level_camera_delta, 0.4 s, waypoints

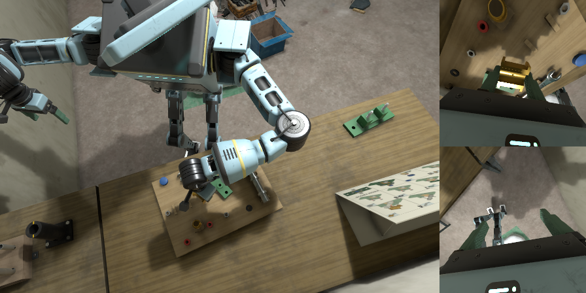R -648 726 460, 0 100 0, -99 0 16, 110. L -131 895 232, 0 100 0, -79 0 62, 51. Base. Camera 973, -7 91 42, 100 8 0

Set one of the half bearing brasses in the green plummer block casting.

R500500500 L588463535500461500490 B500500500
